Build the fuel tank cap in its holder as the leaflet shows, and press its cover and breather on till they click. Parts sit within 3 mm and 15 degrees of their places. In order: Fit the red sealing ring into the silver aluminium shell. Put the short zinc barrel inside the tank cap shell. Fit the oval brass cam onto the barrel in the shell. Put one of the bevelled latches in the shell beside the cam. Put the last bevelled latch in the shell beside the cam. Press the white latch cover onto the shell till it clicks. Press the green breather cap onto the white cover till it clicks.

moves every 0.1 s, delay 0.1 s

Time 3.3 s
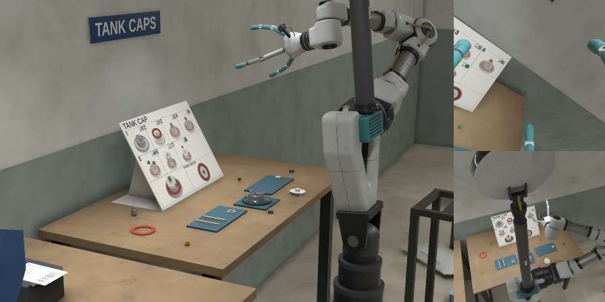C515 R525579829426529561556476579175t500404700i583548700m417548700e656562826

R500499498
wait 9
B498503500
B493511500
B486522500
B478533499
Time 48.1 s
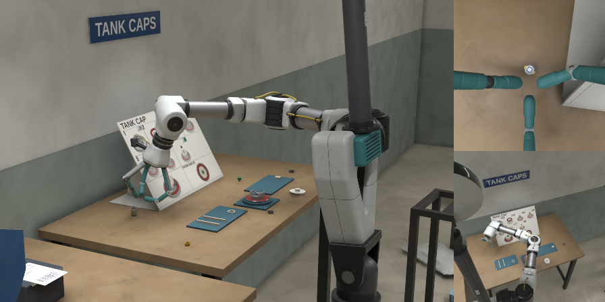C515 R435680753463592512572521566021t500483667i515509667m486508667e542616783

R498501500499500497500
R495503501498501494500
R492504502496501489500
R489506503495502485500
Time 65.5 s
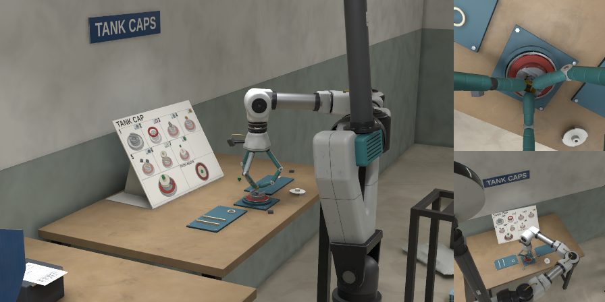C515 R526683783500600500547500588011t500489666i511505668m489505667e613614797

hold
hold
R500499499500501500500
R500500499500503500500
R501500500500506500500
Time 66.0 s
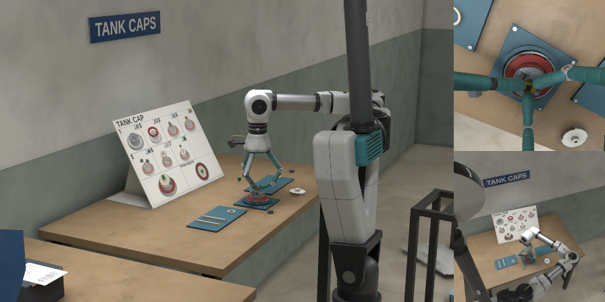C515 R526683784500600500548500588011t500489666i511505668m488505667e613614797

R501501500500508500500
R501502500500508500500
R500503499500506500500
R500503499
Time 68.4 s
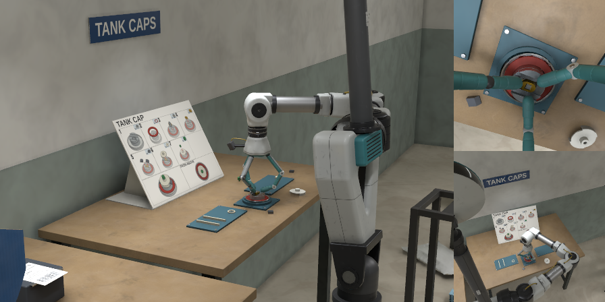C515 R526686784500600500557499582024t500483667i517509668m483508668e613614797

R503480493502498503500i502502500
R505481488505495505500t500498501
R509485481509491507500
R512488474512486509500
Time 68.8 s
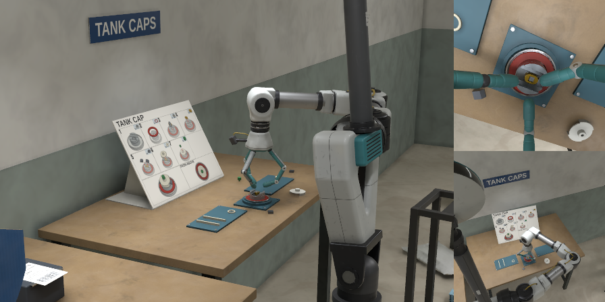C515 R527680782496600504553498585031t500478668i519511668m481510668e616613797

R515492467514481509500
R518494461513477507500
R520497454510472503500
R521500449507468499500
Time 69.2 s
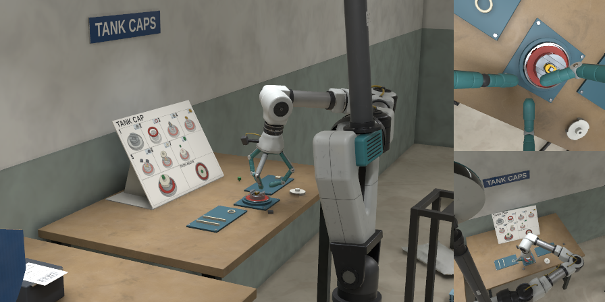C515 R531678772485598516533489594031t500478668i519511668m481510668e623613795

R520504450505469497500
R518508456504473497500
R512512469503481498500
R506513482502489499500
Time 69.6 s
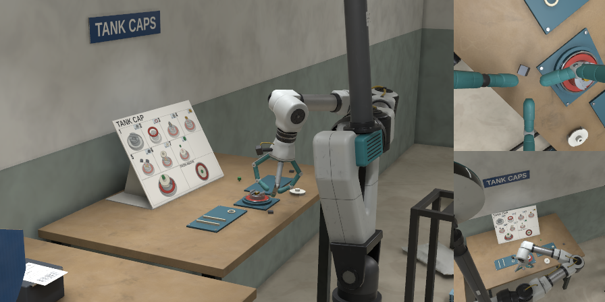C515 R537680758482597517502483599031t500478668i519511668m481510668e622613795

R502510491501495500500
hold
hold
hold
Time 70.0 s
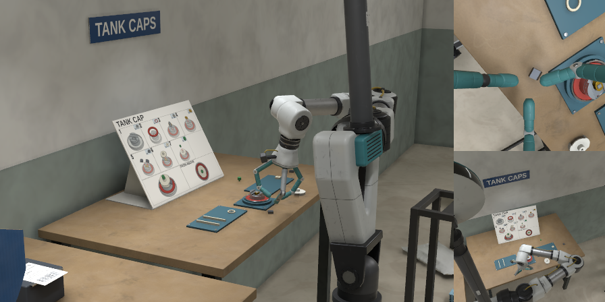C515 R537683756482597517498482598031t500478668i519511668m481510668e622614795

hold
R499502500498500498500
R497506502496500496500
R495510503493500493500e495499501
R493512504491500490500
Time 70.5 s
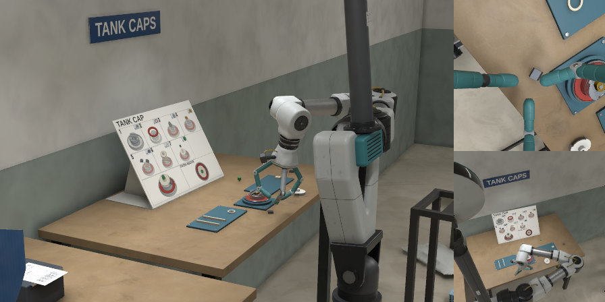C515 R537684757484598514498485599031t500478668i519511668m481510668e621614796

R493513504490500489500
R493514504490500489500
R495514503492500491500
R497514502494500494500
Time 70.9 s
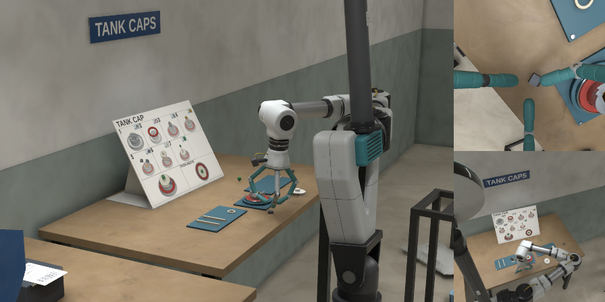C515 R536689757496600504497496600031t500478668i519511668m481510668e615614797

R499513500
R500511499
R500507499500500499500
hold
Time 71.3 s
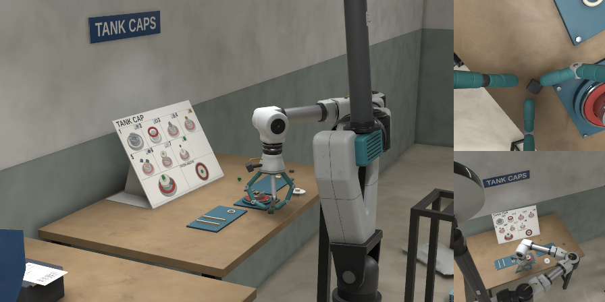C515 R535693758500600500496500600031t500478668i519511668m481510668e614616797

hold
hold
hold
Rt500505500i495498500m505498500
hold
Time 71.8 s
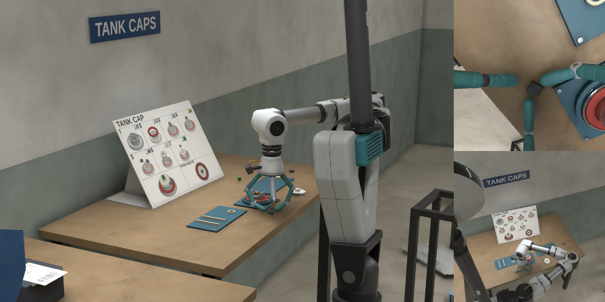C515 R535694758500600500496500600030t500478668i519511668m481510668e614616797

Rt500505500i496497500m505498500
Rt500505500i496497500m504497500
Rt500505500i496497500m504497500
Rt500505500i499500500m501500500
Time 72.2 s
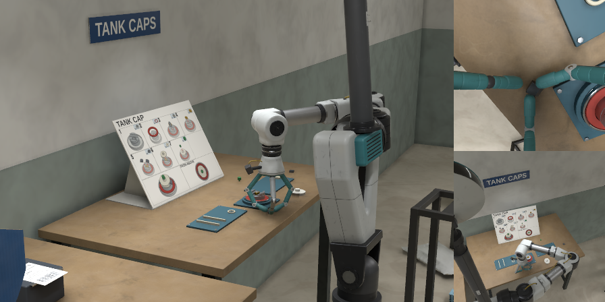C515 R535694758500600500496500600017t500486668i514507668m487507668e614616797

Rt500505500i500501499m500501499
Rt500505500m500501499
Rt500505500
Rt500505500
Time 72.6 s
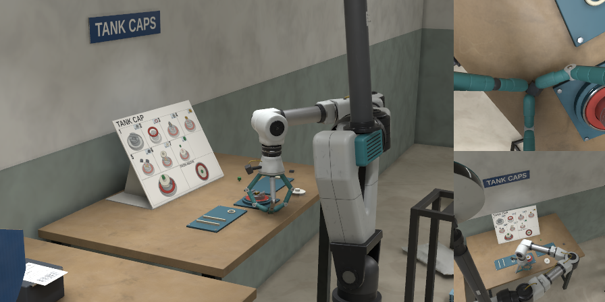C515 R535694758500600500496500600013t500493668i514507668m486507668e614616797

Rt500501499i498499499m502499499
Rt500500498i496498498m504498498
Rt500501498i495498498m505498498
hold
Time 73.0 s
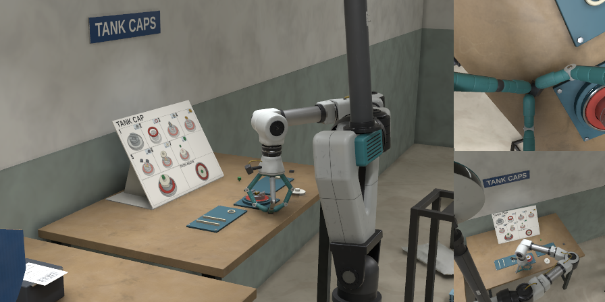C515 R535694758500600500496500600010t500495666i513507667m487507667e614616797

Rt500501500
hold
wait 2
R500490499
R500481499501501501500
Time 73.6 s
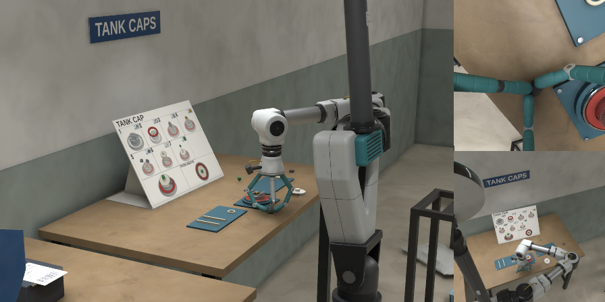C515 R535694758500600500496500600009t500497666i513506667m487506667e614616797

R500470501504505505500
R501465505508509509500
R499464511511513513500
R498469518512515514500
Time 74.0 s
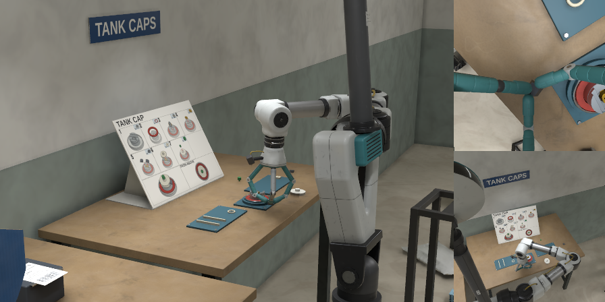C515 R535684760493600506504494600009t500497666i513506667m487506667e618613797

R493476532509519512500
R488483545505522508500
R485490551497523501500
R485496550491522494500
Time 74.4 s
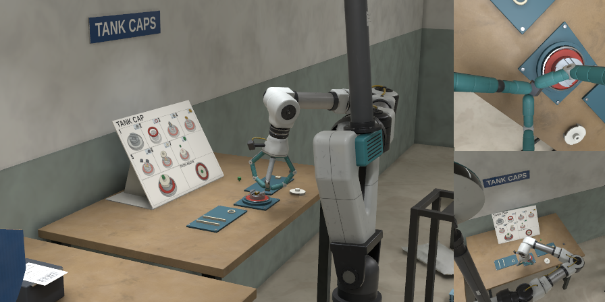C515 R531678773485598515527489596009t500497666i513506667m487506667e623612795

R487502543487518491500
R489506536487515490500
R492511525490510492500
R495513515493506494500
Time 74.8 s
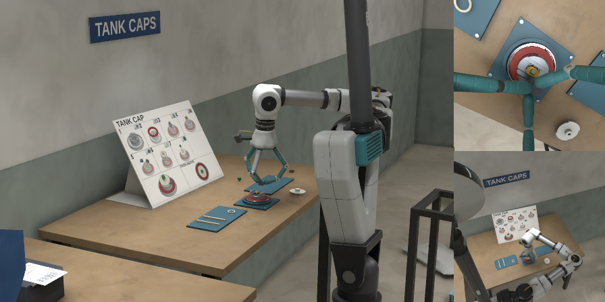C515 R528680785497600503543498590009t500497666i513506667m487506667e617613797

R498511507
R499505502499501499500
hold
hold
